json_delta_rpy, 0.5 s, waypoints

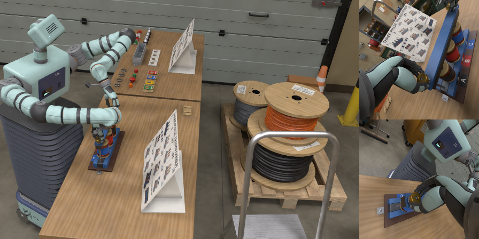R 535 -146 1000, 0 -1 -100, -94 35 -1, 23, tips 11 21 104, 20 57 105, 5 56 104. L 421 95 1000, -1 0 -100, -99 12 1, 22, tips 14 -21 104, 20 -56 105, 5 -56 105. Base. Camera 1469 -1170 2085, -37 73 -58, 87 49 6

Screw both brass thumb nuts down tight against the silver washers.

{"right": {"position": {"x": -1.3, "y": -0.2, "z": 0.9}, "rotation": {"roll": 0.3, "pitch": 0.1, "yaw": -57.5}, "grip": 0.10, "thumb": {"thumb_x": 3.1, "thumb_y": 16.0, "thumb_z": -4.1}, "index": {"index_x": -1.0, "index_y": -5.9, "index_z": -1.4}, "middle": {"middle_x": -0.2, "middle_y": -4.0, "middle_z": -1.2}}, "left": {"position": {"x": -0.3, "y": 0.1, "z": -0.7}, "rotation": {"roll": -0.3, "pitch": -0.4, "yaw": -60.2}, "grip": 0.09, "thumb": {"thumb_x": 0.3, "thumb_y": -17.0, "thumb_z": -5.3}, "index": {"index_x": -1.2, "index_y": 7.7, "index_z": -2.2}, "middle": {"middle_x": 0.1, "middle_y": 7.4, "middle_z": -2.5}}, "base": {"forward": 0.0, "left": -0.2, "turn_left": 0.0}}
